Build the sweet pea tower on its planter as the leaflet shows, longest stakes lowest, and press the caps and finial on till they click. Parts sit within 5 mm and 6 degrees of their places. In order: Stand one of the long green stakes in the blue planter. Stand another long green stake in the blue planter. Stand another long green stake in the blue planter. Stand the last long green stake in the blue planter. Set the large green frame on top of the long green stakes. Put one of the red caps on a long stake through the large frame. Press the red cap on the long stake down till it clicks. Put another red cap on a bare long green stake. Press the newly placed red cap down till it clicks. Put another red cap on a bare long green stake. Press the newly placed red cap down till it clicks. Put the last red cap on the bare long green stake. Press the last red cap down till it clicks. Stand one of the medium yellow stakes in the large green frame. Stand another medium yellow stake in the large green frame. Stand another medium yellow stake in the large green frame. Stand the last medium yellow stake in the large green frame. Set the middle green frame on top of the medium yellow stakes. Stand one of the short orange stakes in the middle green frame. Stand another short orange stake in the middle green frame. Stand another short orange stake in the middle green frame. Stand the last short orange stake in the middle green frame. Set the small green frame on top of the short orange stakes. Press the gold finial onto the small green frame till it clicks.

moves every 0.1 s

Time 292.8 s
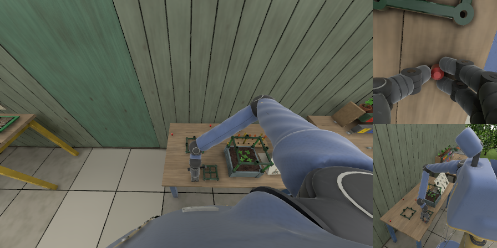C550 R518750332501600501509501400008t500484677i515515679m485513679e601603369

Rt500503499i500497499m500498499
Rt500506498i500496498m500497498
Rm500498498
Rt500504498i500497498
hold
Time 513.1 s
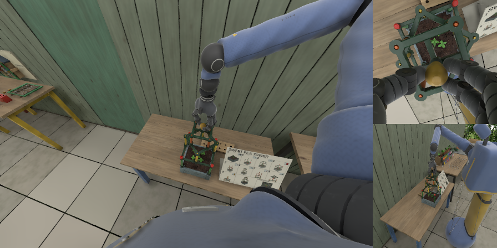C550 R526631362500600500577500436020t500478676i515520678m485520678e625504362

R499504498
R499504498501500501500
R499504499
R500503499
hold
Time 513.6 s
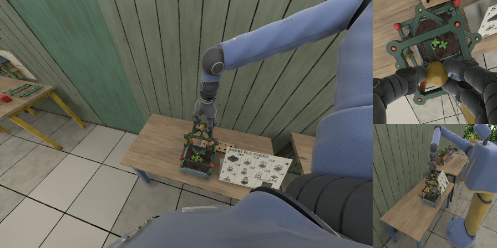C550 R526633362499600501577501436020t500478676i515520678m485520678e626506362

hold
hold
R498499498t500521491i500482493m500482493
R499500498t500530485i500475489m500475489
R499502498t500532485i500474489m500474489
R499503499t500532485i500474489
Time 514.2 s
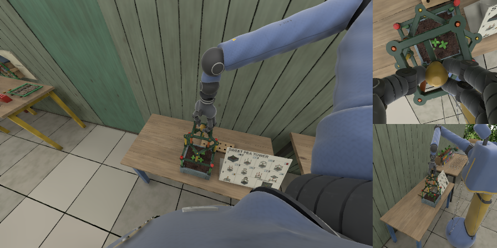C550 R526633362499600501577501436019t500478675i515520677m485520677e626507362

R499504499t500531484m500474489
R499506498
R499508498
R499508499
R500509499
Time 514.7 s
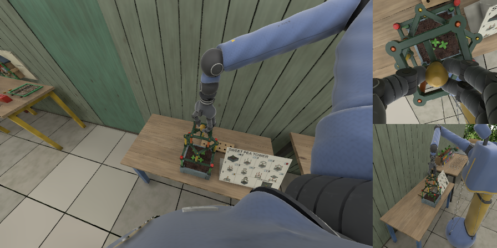C550 R526634363500600501577501436019t500478675i515520677m485520677e625507363

R500510498
R499499499
hold
hold
hold
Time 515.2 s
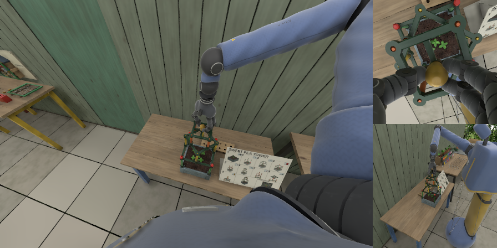C550 R526634363500600500577500436019t500478675i515520677m485520677e625507363

hold
hold
hold
R499499499500500500500
hold
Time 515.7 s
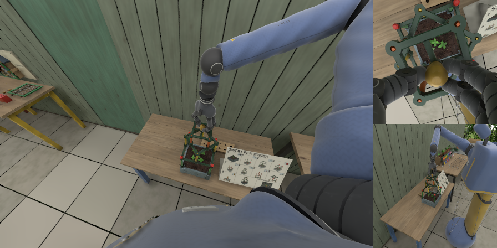C550 R526634363500600500577500436019t500478675i515520677m485520677e625507363

hold
R499499498
R499499498500500500500
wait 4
Rt500518493i500485495m500485495
Rt500502500i500498500m500498500
Rt500499500i500501500m500501500
Rt500498500i500503500m500503500
Rt500497499i500503499m500503499
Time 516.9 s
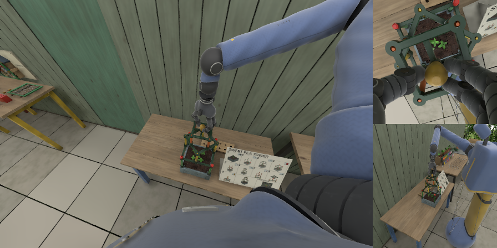C550 R526634362500600500577500436024t500476676i515522678m485521678e625507363

Rt500493500i500509500m500509500
Rt500487500i500515500m500515500
Rt500491501i500512501m500512501
Ri500506501
Rt500498501m500502501
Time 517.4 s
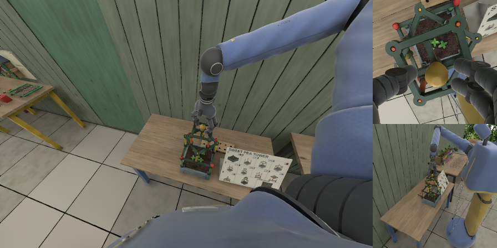C550 R526634362500600500577500436050t500463676i515536678m485536678e625507363

hold
hold
R500492498t500492500i500507500m500507500
R501484498t500485500i500515500m500514500
R506471497
R514462496e527483477
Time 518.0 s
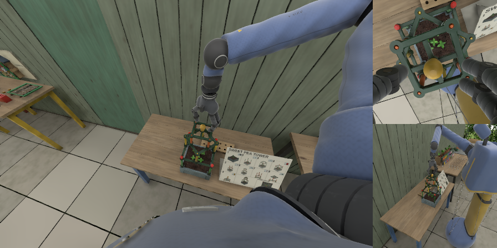C550 R529625362500600500577500436076t500450677i515548679m485548679e628504359

R528464494e538488469
R538471493e546498465
R544479492500500500500e549507462
R543486493e545510463
R531491495e531503471
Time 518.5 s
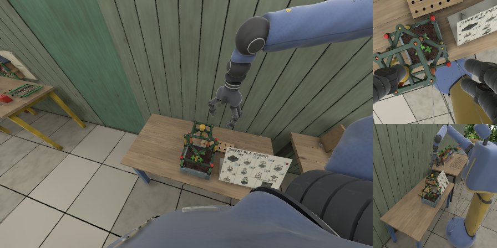C550 R549613359498600501577502436079t500448677i515550678m485550679e651502340

R517495496e516495481
R506497497e506495490
R500498498
hold
hold
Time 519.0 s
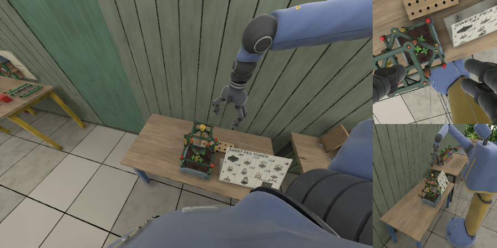C550 R553612358500600500577500436079t500448677i515550678m485550679e655500335

hold
hold
hold
R499499498
hold
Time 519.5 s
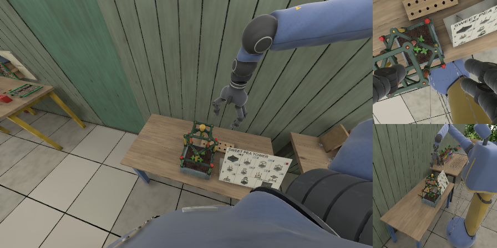C550 R553612358500600500577501436079t500448677i515550678m485550679e655500335

hold
hold
hold
hold
hold
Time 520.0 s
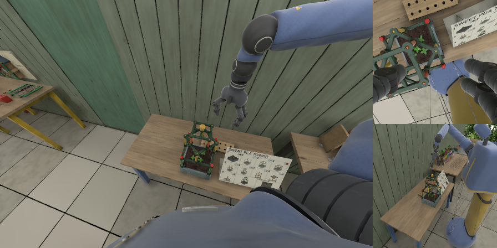C550 R553612358500600500577501436079t500448677i515550678m485550679e655500335

hold
hold
hold
hold
hold
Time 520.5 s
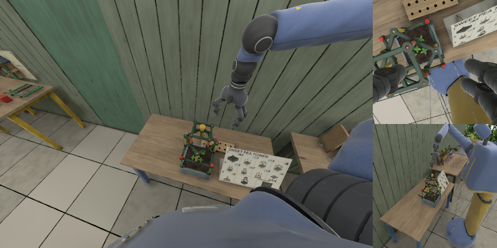C550 R553612358500600500577500436079t500448677i515550678m485550679e655500335

done
